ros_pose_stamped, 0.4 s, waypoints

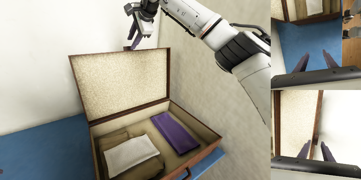R 716 -268 543, 76 4 -64, 64 3 77, 45. L 378 238 273, 25 -3 -97, -96 -11 -25, 60. Base. Head -24 30. Camera 153 -37 596, 79 -36 -50, -41 -91 0
right_pose: {position: {x: 0.7162, y: -0.2682, z: 0.5430}, orientation: {x: 0.625, y: 0.656, z: 0.306, w: 0.291}}
right_gripper: {position: 0.0451}
left_pose: {position: {x: 0.3776, y: 0.2379, z: 0.2726}, orientation: {x: -0.738, y: 0.662, z: -0.105, w: 0.074}}
left_gripper: {position: 0.0597}
base: {forward: 0.0000, left: 0.0000, turn_left: 0.000}
head: {pan: -0.422, tilt: 0.518}

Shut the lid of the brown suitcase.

right_pose: {position: {x: 0.7287, y: -0.2652, z: 0.5271}, orientation: {x: 0.628, y: 0.654, z: 0.304, w: 0.293}}
left_pose: {position: {x: 0.3776, y: 0.2377, z: 0.2725}, orientation: {x: -0.739, y: 0.662, z: -0.105, w: 0.074}}
head: {pan: -0.420, tilt: 0.520}
